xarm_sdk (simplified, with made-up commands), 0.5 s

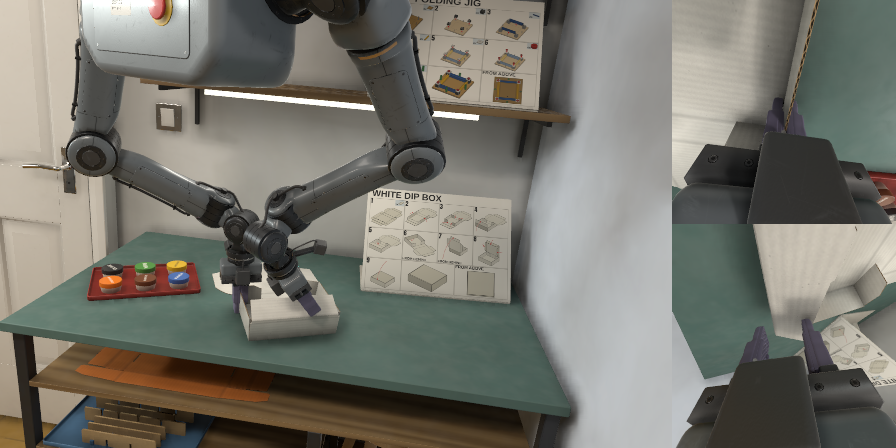R 299 -23 93, 60 -9 -79, 43 87 23, 44. L 280 177 14, 0 0 -100, -82 57 0, 6. Base. Camera -521 -678 603, 77 56 -30, 61 -79 8
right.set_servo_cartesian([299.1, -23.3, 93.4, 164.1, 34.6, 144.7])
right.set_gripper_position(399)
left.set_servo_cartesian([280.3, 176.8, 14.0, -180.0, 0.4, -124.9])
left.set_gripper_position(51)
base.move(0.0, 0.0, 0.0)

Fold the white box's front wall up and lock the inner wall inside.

right.set_servo_cartesian([302.3, -3.0, 74.2, 164.1, 39.0, 144.4])
left.set_servo_cartesian([278.8, 176.6, 12.0, -180.1, -0.1, -125.5])
left.set_gripper_position(0)
base.move(0.1, -0.1, 0.0)
